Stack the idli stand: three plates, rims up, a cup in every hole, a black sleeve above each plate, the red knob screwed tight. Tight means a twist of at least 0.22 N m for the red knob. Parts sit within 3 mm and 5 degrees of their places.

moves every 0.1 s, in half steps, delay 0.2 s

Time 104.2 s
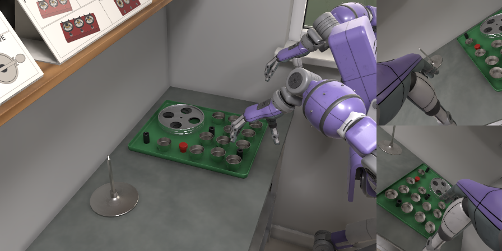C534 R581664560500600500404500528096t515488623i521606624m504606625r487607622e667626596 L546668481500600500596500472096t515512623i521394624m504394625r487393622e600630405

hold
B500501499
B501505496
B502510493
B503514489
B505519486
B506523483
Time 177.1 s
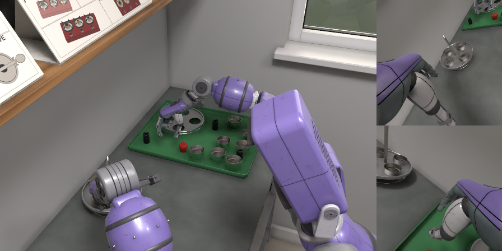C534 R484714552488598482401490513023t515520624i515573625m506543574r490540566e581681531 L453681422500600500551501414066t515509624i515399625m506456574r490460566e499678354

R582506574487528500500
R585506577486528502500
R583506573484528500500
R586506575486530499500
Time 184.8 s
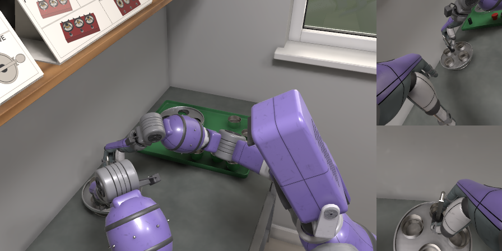C534 R436713490473591467423500563009t515530624i515563625m506545563r490543556e532703515 L453681422500600500551500414066t515509624i515399625m506456574r490460566e499678354

R500516500t500499500i500501500
Rt500498500i500502500
Rt500498500i500502500
Rt500494500i500506500m500500502r500499502
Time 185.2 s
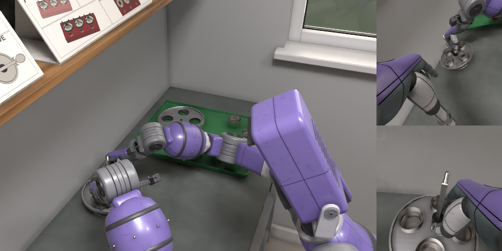C534 R436719490473591467423500563011t515528624i515565625m506545563r490543556e534705516 L453681422500600500551500414066t515509624i515399625m506456574r490460566e499678354

Rt500493500i500507500r500499505
Ri500506500m500498507r500499506
Rm500498508r500499505
Rm500499507r500499505
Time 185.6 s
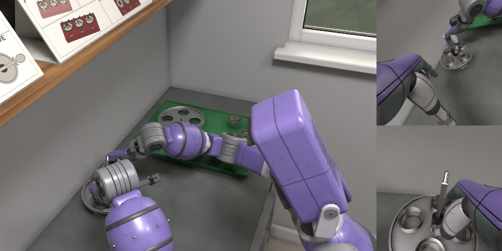C534 R436719490473591467423500563021t515522624i515571625m506545565r490542559e534705516 L453681422500600500551500414066t515509624i515399625m506456574r490460566e499678354

R500498500m500501505r500499504 L499500502500498500500
R503486505m500500502r500499503 L492500504504490498500
R507472511m500501502 L485498506505478497500
R512456517 L479498507508470496500
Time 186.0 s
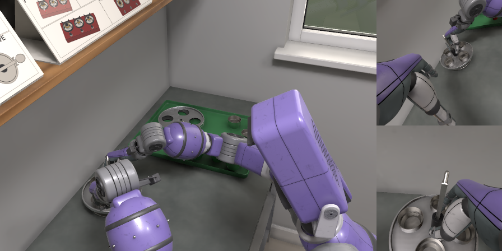C534 R436718490473591467423500563023t515520624i515573625m506543573r490541565e534705516 L452681422500600501552501415066t515509624i515399625m506456574r490460566e499678354

R517446521 L478498508508468496500
R518442522e504468511 L477500510509468495500
R518444522500498500500t500497500i500503500 L477498510509466495500
R512450514501492498500t500491500i500509500 L477498510511466496500
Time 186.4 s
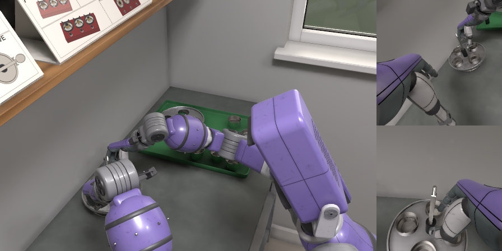C534 R439708494473591467423500563023t515520624i515573625m506544574r490540566e534700518 L448681424502600507569503428066t515509624i515399625m506456574r490460566e499678355

R500458503501488498500t500486500i500514500 L477498510510466497500
R485464486503480500500t500483500i500517500 L475500509508466496500
R476468476504474498500t500482500i500518500 L478498508509466495500
R472470471504470498500t500484500i500515499 L478500508509466495500
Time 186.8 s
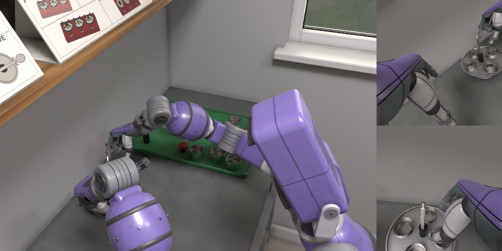C534 R441698496476591466418500558039t515510624i515584625m506544574r490540566e532696517 L443680426503599515586505448066t515509624i515399625m506456574r490460566e499677358

R472468471504470498500 L477500510508466496500
R472470471503470500500 L477500510508468496500
R472470471503470500500i500501500 L480498510511468496500
R472470471504470498500 L480498510511466496500e503484512
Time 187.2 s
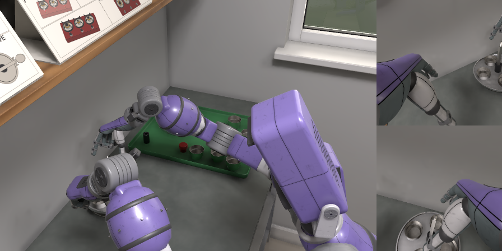C534 R435691489485592465408500539066t515492624i515601625m506544574r490540566e523692510 L438680428502598522596504472066t515509624i515399625m506456574r490460566e499676362

R471466469504470498500 L477498510508466496500e506472512
R471468469504472498500 L477498510508466496500
R472470471503472500500 L480498510508468496500
R477474474503474500500 L481500508508472496500e509468515
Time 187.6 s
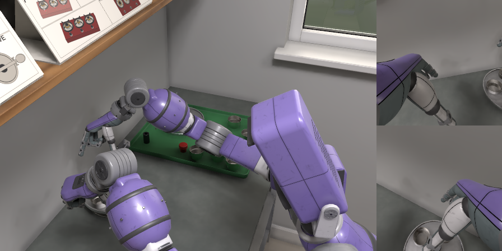C534 R430685483494593464401501517067t515491624i515602625m506544574r490540566e514684502 L433680430499596529600502496066t515509624i515399625m506456574r490460566e500672366

R482480481503482500500 L485498506507476498500e508468509
R490488490501490498500 L492498501504484498500e506478505
hold
R500500500
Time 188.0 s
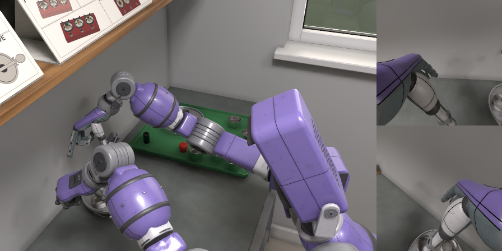C534 R425680478501594466400501500067t515491624i515602625m506544574r490540566e510676494 L429680432495594534599499516066t515509624i515399625m506456574r490460566e501667369

hold
hold
B499496495
B497490487
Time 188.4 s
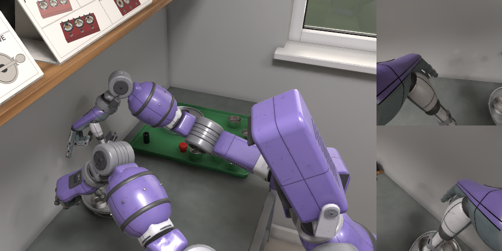C534 R425680478502594466400502500067t515491624i515602625m506544574r490540566e510676494 L429680432495594534599499517066t515509624i515399625m506456574r490460566e502666369

B495482477
B493476470
B491471463
B491469460
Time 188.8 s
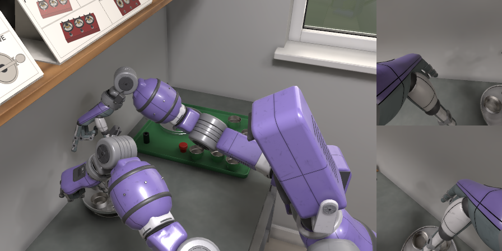C534 R430680491500594466400502505067t515491624i515602625m506544574r490540566e517676506 L432680445497594534599498512066t515509624i515399625m506456574r490460566e501666381

B490468458
B490467458
B491470462
B492474466
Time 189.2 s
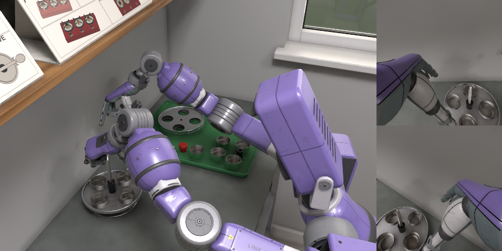C534 R446680525496594466401502517067t515491624i515602625m506544574r490540566e535676529 L443680479501594534600498500066t515509624i515399625m506456574r490460566e504666407

B494480473
B496486482
B498493491
L497500498 B500496494
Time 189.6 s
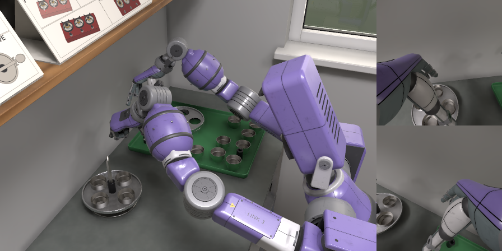C534 R462680549492594466403502526067t515491624i515602625m506544574r490540566e548676543 L454680504504594533600499491066t515509624i515399625m506456574r490460566e507666424

B500493490
B500485481
B500477473
B500472465
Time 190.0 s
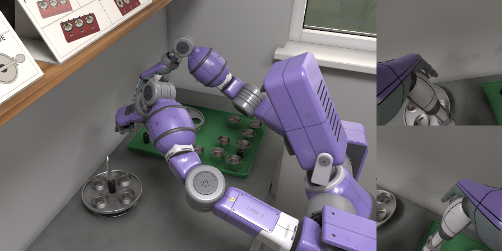C534 R465680555492594467404502529067t515491624i515602625m506544574r490540566e553676548 L456680510506594534599498488066t515509624i515399625m506456574r490460566e508666431

B499469461
B499467459
B499466459
B499467460
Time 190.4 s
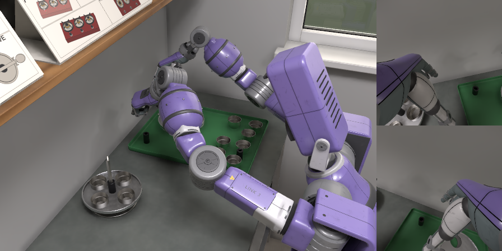C534 R483680582488594468408502539067t515491624i515602625m506544574r490540566e570676566 L469680538509594533597498478066t515509624i515399625m506456574r490460566e512666454

B499471464
B499476469
B499482477
B500490487
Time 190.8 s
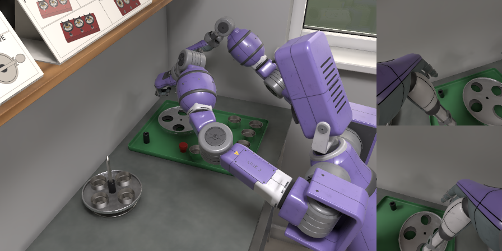C534 R505680608485594469413502549067t515491624i515602625m506544574r490540566e588676582 L486680566513594531594499467066t515509624i515399625m506456574r490460566e519666477

hold
hold
hold
hold
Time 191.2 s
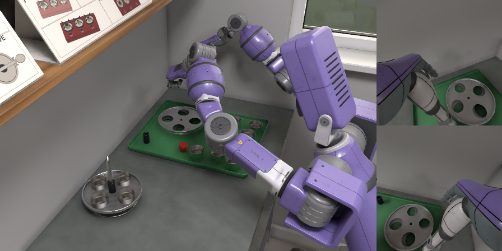C534 R512680615483594470414502552067t515491624i515602625m506544574r490540566e592677585 L492680574513594531593499464066t515509624i515399625m506456574r490460566e520666482

hold
hold
hold
R494520501 L496520502
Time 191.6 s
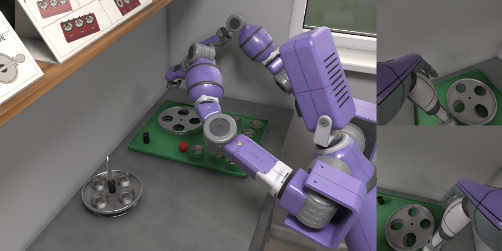C534 R512680615484594470414502552067t515491624i515602625m506544574r490540566e592676585 L491680574514594531593499464066t515509624i515399625m506456574r490460566e520666482

R489542504 L489542504e488510493
R480570510 L480570510e485512483
R476586511 L474586510e484520485
R474598510 L473596509e486538492
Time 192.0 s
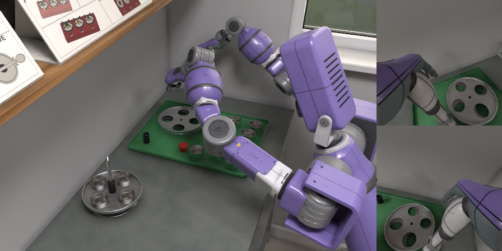C534 R510685615484594470414502552067t515491624i515602625m506544574r490540566e592681585 L490685574513594531593499464066t515509624i515399625m506456574r490460566e518668480

R473596512 L474596510e490546497
R473600512 L474600510e495550506
R474588510502500501500 L476588511e501542508
R481570508 L483568509e503528505
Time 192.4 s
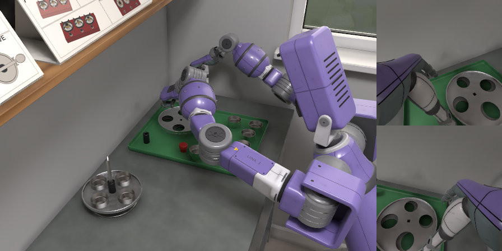C534 R504706618484594470414502552067t515491624i515602625m506544574r490540566e591691584 L484706576514594531593498464066t515509624i515399625m506456574r490460566e516677480

R489544504 L489544504e502512501
R494524501 L494524501
L497508500
hold
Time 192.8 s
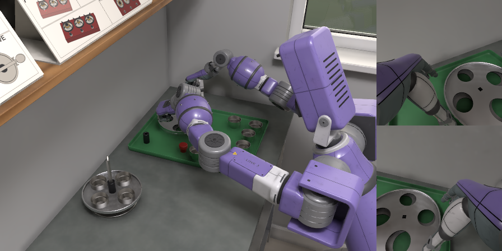C534 R501720619483594470414501552067t515491624i515602625m506544574r490540566e590696583 L481720578514594531593499464066t515509624i515399625m506456574r490460566e517681481

hold
R507516508t500499500i500501500 L505516507t500502499i500496499
R510532516499502502500t500496499i500504499 L509534515t500503499i500495498
R509538515 L506540512t500503499
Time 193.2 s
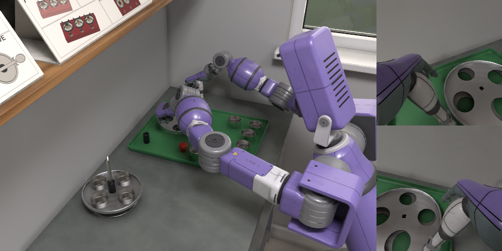C534 R501721619483594470414501552067t515491624i515602625m506544574r490540566e590696583 L481721578514594531593499464067t515509624i515398625m506456574r490460566e517682481

R503536505 L503536505
R500534497 L501532498i500499500
R498526496 L500526500
R498516493 L502516507
